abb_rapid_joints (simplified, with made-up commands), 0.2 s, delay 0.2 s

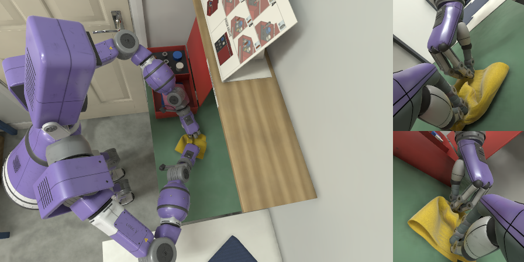R joints 74 65 -80 118 24 -28 35, 473 -155 20, 27 7 -96, 70 67 24, 0, tips 15 43 124, 21 53 125, 4 51 125, -12 51 122. L joints 109 22 -115 85 -59 15 123, 515 -74 21, 18 -20 -96, -3 98 -21, 0, tips 14 -48 121, 22 -50 125, 4 -48 125, -13 -47 122. Torso joints 422. Base. Camera 259 -389 1113, 24 28 -93, 89 -43 11
T_ROB_R: MoveAbsJ [73.6,64.6,-79.8,118.3,24.2,-28.5,35.2], v10, fine, tool0;
T_ROB_R: g_MoveTo 0.0;
T_ROB_R: Set_thumb [14.8,43.0,123.9];
T_ROB_R: Set_index [21.4,52.9,125.5];
T_ROB_R: Set_middle [4.2,51.4,124.7];
T_ROB_R: Set_ring [-12.3,51.2,122.0];
T_ROB_L: MoveAbsJ [108.8,21.9,-115.4,84.6,-58.5,15.0,123.4], v10, fine, tool0;
T_ROB_L: g_MoveTo 0.0;
T_ROB_L: Set_thumb [13.9,-48.4,121.4];
T_ROB_L: Set_index [22.1,-49.7,125.3];
T_ROB_L: Set_middle [4.3,-48.3,124.7];
T_ROB_L: Set_ring [-12.6,-47.2,121.7];
Set_torso [422.0];
Set_base [0.0,0.0,0.0];

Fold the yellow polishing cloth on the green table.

T_ROB_R: MoveAbsJ [73.3,64.5,-79.7,118.1,23.8,-28.4,35.3], v10, fine, tool0;
T_ROB_R: Set_thumb [16.3,54.5,119.9];
T_ROB_R: Set_index [20.4,45.4,123.0];
T_ROB_R: Set_middle [4.2,49.4,123.7];
T_ROB_R: Set_ring [-12.3,47.2,122.0];
T_ROB_L: MoveAbsJ [108.3,21.8,-115.2,84.2,-58.5,15.1,123.0], v10, fine, tool0;
T_ROB_L: Set_thumb [20.3,-77.9,102.6];
T_ROB_L: Set_index [18.3,-27.5,113.4];
T_ROB_L: Set_middle [4.7,-37.8,118.3];
T_ROB_L: Set_ring [-12.6,-47.1,121.7];
Set_base [0.0,-0.2,0.0];
